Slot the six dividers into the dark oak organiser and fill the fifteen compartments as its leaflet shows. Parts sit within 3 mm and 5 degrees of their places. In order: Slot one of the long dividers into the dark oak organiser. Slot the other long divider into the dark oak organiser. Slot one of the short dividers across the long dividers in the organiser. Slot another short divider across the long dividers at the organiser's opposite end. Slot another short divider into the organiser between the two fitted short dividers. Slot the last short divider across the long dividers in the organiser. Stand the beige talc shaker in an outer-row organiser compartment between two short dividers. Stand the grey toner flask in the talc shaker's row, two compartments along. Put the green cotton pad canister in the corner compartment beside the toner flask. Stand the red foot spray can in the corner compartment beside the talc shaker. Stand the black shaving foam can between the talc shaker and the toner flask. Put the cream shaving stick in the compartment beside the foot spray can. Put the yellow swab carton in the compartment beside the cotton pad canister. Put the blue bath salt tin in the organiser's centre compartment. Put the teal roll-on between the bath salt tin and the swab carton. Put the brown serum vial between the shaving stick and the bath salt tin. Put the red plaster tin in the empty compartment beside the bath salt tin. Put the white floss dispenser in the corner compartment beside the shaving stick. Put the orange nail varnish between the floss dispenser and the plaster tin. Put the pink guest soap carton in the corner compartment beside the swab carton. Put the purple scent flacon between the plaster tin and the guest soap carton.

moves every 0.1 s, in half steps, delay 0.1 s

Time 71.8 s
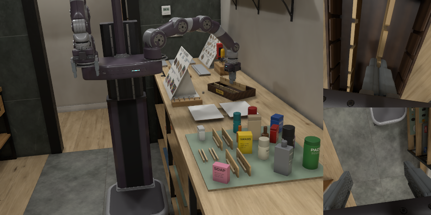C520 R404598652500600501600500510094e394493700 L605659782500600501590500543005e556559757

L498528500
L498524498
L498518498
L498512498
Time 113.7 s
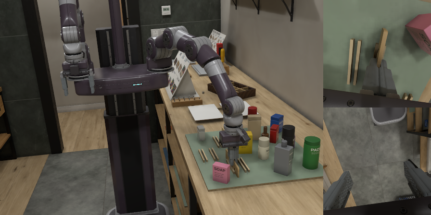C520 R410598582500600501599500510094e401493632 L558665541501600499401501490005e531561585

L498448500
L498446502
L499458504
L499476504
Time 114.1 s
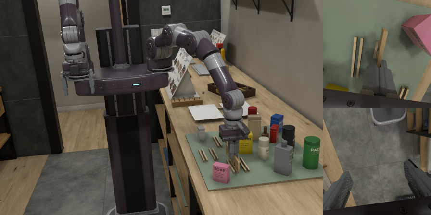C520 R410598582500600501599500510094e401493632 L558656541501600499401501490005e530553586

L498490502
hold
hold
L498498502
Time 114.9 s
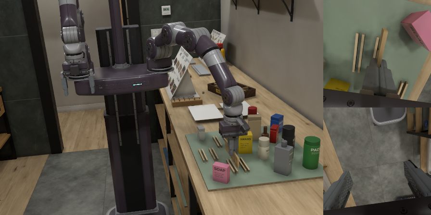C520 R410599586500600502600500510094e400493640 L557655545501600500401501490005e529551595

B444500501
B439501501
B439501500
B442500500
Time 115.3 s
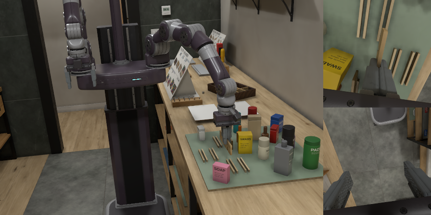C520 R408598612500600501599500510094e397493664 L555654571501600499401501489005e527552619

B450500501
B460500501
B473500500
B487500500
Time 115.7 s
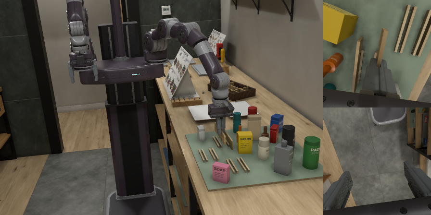C520 R406598632500600501599500510094e396493681 L553654591501600499401501489005e526552637

hold
hold
hold
hold
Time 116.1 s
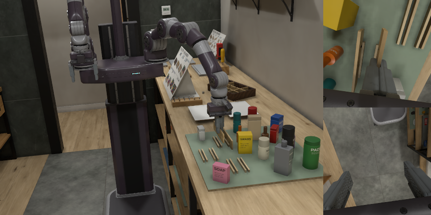C520 R406598632500600501599500510094e396493682 L553655591501600499401501489005e526552637

hold
hold
hold
hold
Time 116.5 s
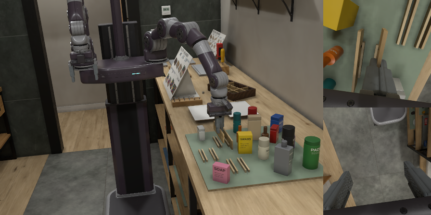C520 R406598633500600501599500510094e396493682 L553654592501600499401501489005e526552638

hold
hold
L502474522500502500500
L508450543500506500500
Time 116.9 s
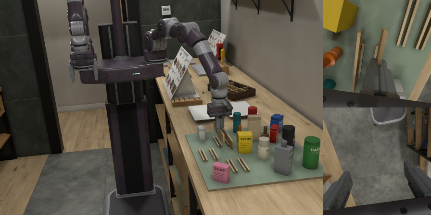C520 R406598632500600501599500510094e396493682 L553654592501600499401501490005e526550638

L515444570500510500500
L519456592500512500500
L522472606502516502500
L525486611502518502500
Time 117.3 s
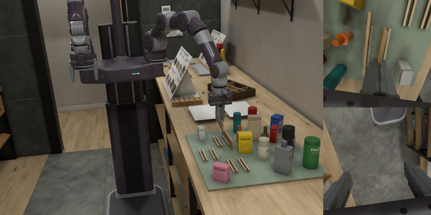C520 R406598633500600501599500510094e396493682 L557645608501600498400501497005e528535648

L525494611502518502500
L523496614502518500500
L523496614502520500500
L523498614502522500500
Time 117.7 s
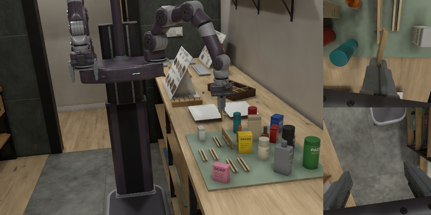C520 R406598632500600501599500510094e396493682 L562644631501600498401501511005e534529661

L523498614502522500500
L523498614502520500500
L523498612502522502500
L525498611502522502500
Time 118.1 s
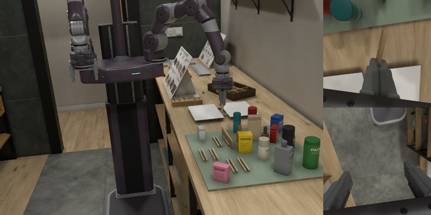C520 R406598633500600501599500510094e396493682 L568644654501600498403501526005e539525674

L525498613502522500500
L523498614502524500500
L523498614502524500500
L525498611504524499500
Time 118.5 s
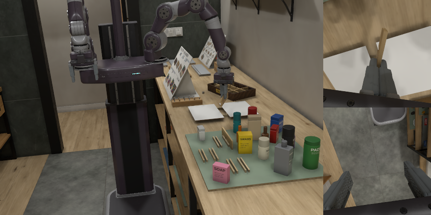C520 R406598633500600501599500510094e396493682 L573644678500600498409500542005e543524689

L525498611504524499500
L523498612502524500500
L523498612502522498500
L523498612502522500500
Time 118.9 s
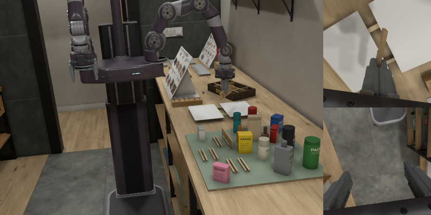C520 R406598633500600501599500510094e396493682 L578644701500600499418500557005e546525704

L525498611502524500500
L525498613502524500500
L525498611502522500500
L523500612502522500500
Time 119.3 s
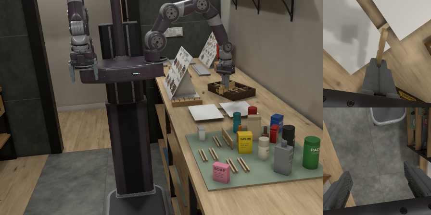C520 R406598633500600501599500510094e396493682 L584644725499600499429500570005e548529718

L523498612504522497500
L525498611504520497500
L525498611502520500500
L525498611502520500500
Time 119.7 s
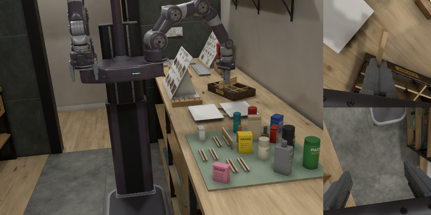C520 R406598633500600501599500510094e396493682 L589644748500600500440500580005e548535732

L525500611502518500500
L525502611502518500500
L521512604502516498500
L519524592504514497500
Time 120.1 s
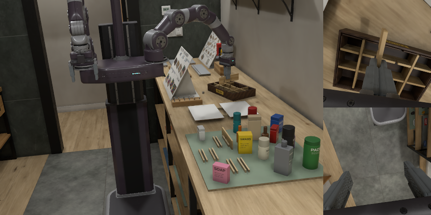C520 R406598633500600501599500510094e396493682 L595644772500600500452500588005e549546744

L514534565504510497500
L507534537
L503520514
L501504504
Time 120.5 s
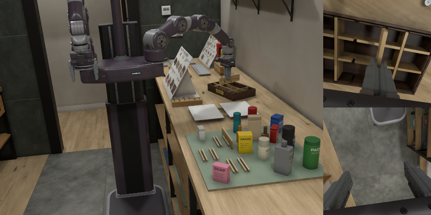C520 R406598633500600501599500510094e396493682 L597651784500600500457500590005e550557748

hold
hold
L498498498
hold
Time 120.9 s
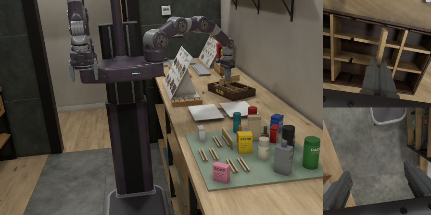C520 R406598633500600501599500510094e396493682 L597652784501600501457499590005e550557749

hold
L497498496
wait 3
L495506497
L491516498498502502500
L493526497
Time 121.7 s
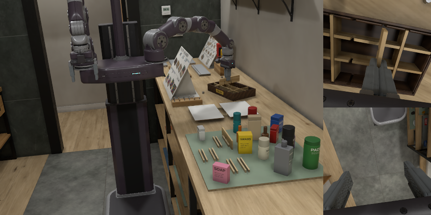C520 R406598633500600501599500510094e396493682 L597653784500600501457500590005e550559749

L497530496500500500500
L498532498
L497532496
L498528498
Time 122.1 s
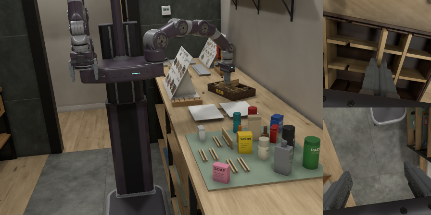C520 R406598633500600501599500510094e396493682 L596660784500600500457500590005e550565749

L497524496
L500520498
L500512498
L498506498
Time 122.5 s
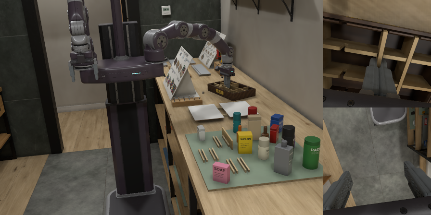C520 R406598633500600501599500510094e396493682 L596665784500600500457500590005e551569749

hold
hold
hold
L497498496500500500521
hold
